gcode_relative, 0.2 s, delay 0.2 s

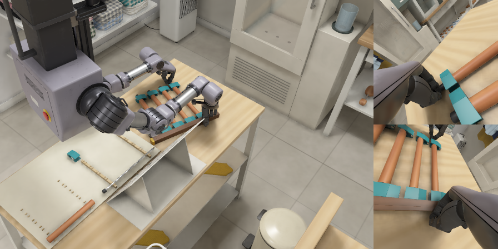R 599 -140 824, -21 -26 -94, 62 71 -34, 0, tips 15 36 125, 20 45 124, 5 40 121, -12 41 60, -27 39 55. L 654 200 819, 1 2 -100, -99 16 0, 0, tips 15 -40 124, 21 -50 125, 5 -49 125, -12 -41 60, -27 -39 55. Base. Camera -417 -1035 2231, 49 49 -73, 75 -66 5

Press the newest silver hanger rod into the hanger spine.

T1 G91 G1 X-0.5 Y-2.2 Z-0.4 A0.0 B0.0 C0.0 S0.1
T2 G91 G1 X0.2 Y3.4 Z-0.2 A0.0 B0.0 C0.0 S0.3
